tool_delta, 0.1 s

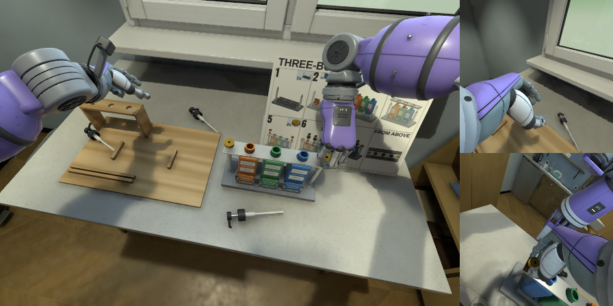R 233 417 288, 0 100 0, -8 0 -100, 18, tips 14 27 124, 24 60 126, 6 61 125, -10 40 63. L -220 331 427, 46 78 42, 67 0 -74, 34, tips 15 -22 125, 24 -71 125, 7 -71 125, -10 -40 66. Base. Head 3 54. Camera 573, 0 81 58, 100 0 0

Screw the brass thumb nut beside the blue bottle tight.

R500500500500500556485t502512497i498492497m500495498r500500497 L500500500500500500501t500500500i500500500r500500500 B500500500 E500499
